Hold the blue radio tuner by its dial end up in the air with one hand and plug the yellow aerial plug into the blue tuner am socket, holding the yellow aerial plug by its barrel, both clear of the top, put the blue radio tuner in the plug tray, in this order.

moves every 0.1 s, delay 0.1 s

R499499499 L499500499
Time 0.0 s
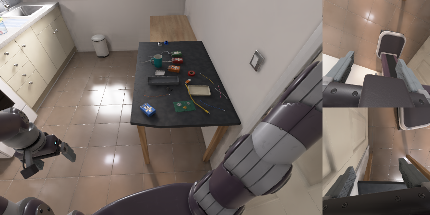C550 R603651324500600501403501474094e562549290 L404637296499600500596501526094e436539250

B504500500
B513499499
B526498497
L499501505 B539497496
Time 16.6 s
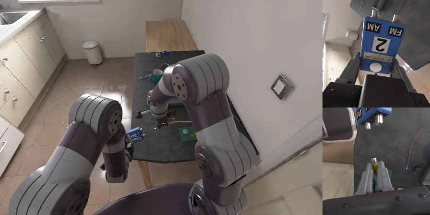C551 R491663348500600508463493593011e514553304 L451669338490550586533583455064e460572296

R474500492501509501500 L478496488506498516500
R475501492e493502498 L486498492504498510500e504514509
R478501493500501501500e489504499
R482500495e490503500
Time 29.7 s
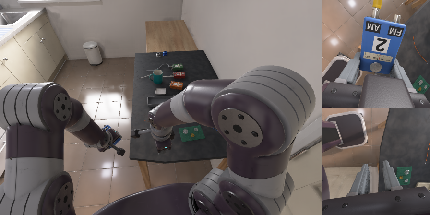C550 R494650316497600507472492596030e526542276 L436675338497590543568470567064e439558290

L491500495497484494500
L491499495497483495500
L491499495496483495500
L491499495496484495500
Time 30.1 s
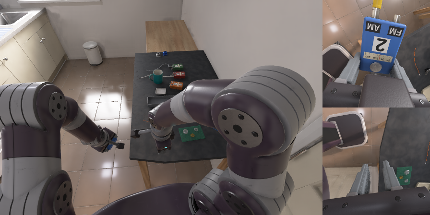C550 R494650316497600507472492596030e526542276 L432675336496593537546469583064e437557290

L491500495497484495500
L491500495497483495500
L491500494496483495500
L491500494496483495500e494501498
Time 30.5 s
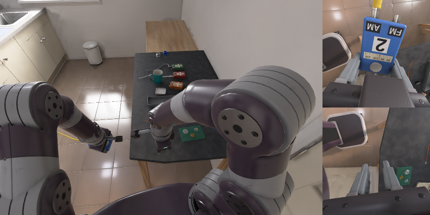C550 R494650316497600507472492596030e526542276 L428675335495595530520472594064e435557290

Re499499501 L491500494496483496500e496503497
L491500493497483497500
L491499493497483497500
L491500493496483497500
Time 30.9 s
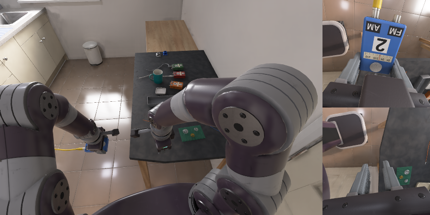C550 R494650316497600507472492596030e526541276 L424675332495597523493477597064e433557289

L492499494496483497500
L493499494496483497500
L493499493496482497500
L493499493496482497500
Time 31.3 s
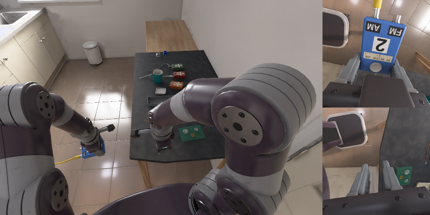C550 R494650316497600507472492596030e526541276 L421676330496599515466484593064e431558289

L493499493496483498500
L493500492496483498500
L493500492496483498500
L494499493496482498500
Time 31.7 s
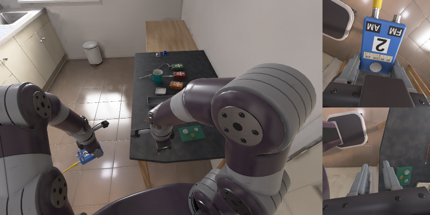C550 R494650316497600507472492596030e526541276 L417676327497600508441492581064e429558290

L494499493496482498500
L494499492496483499500
L494499493496484499500
L497499495497490499500
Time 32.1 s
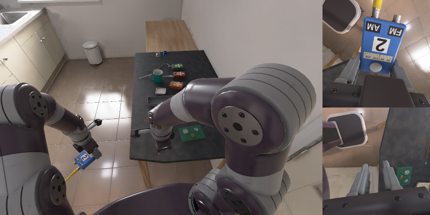C550 R494650316497600507472492596030e526541276 L414676324499600502422498562064e426559290

L500499498499497500500
hold
hold
hold
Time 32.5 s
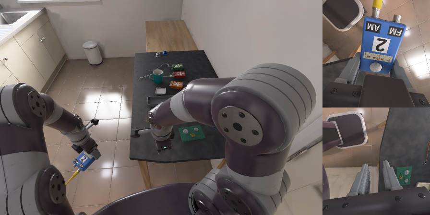C550 R494650316497600507472492596030e526541276 L414676323500600500416500555064e426559290

hold
L501498499499500500500
hold
hold
